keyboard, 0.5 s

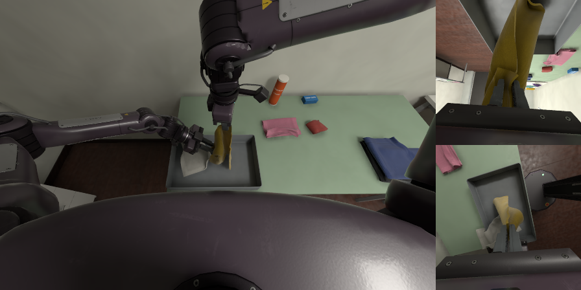R 25 385 274, 6 100 -1, -17 0 -98, 4. L -21 567 283, 81 57 -13, 17 0 99, 16. Base. Head 0 62. Camera 851, 0 88 47, 100 0 0

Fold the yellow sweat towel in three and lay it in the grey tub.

R> z2 L> w1 x8
